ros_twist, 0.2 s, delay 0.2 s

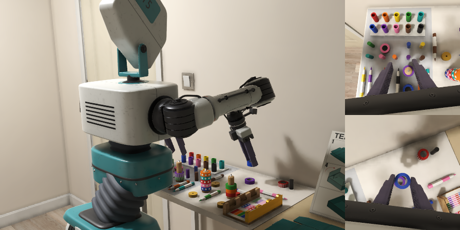R 586 -91 97, 31 -16 -94, -50 -87 -1, 41. L 411 172 131, 43 8 -90, 17 -99 -1, 52. Base. Camera -676 -1018 618, 65 73 -20, 74 -67 -4

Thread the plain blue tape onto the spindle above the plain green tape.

right_twist: {linear: {x: -0.217, y: -0.038, z: 0.080}, angular: {x: 0.00, y: 0.00, z: 0.00}}
right_gripper: {position: 0.037}
left_twist: {linear: {x: 0.136, y: 0.147, z: -0.092}, angular: {x: -0.17, y: 0.62, z: 0.31}}
left_gripper: {position: 0.052}
cmd_vel: {linear: {x: 0.000, y: 0.000}, angular: {z: 0.00}}
